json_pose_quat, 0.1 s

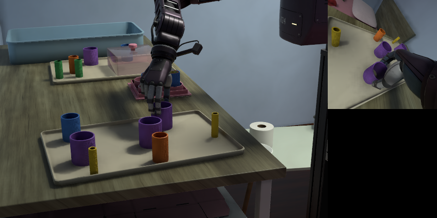R 476 36 61, 0 0 -100, 60 80 0, 51, tips 12 7 105, 20 71 105, 5 71 105, -8 34 55, -18 32 50. Base. Camera 745 1162 475, -22 -91 -34, -97 24 -2
{"arm": {"position": [0.476, 0.036, 0.061], "rotation": [0.002, -0.317, -0.949, -0.001], "gripper": 0.051, "thumb": [0.012, 0.007, 0.105], "index": [0.020, 0.071, 0.105], "middle": [0.005, 0.071, 0.105], "ring": [-0.008, 0.034, 0.055], "little": [-0.018, 0.032, 0.050]}, "base": [0.000, 0.000, 0.000]}

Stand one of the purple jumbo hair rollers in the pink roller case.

{"arm": {"gripper": 0.035, "thumb": [0.012, 0.006, 0.105], "index": [0.020, 0.069, 0.105], "middle": [0.005, 0.065, 0.105], "little": [-0.017, 0.032, 0.049]}}
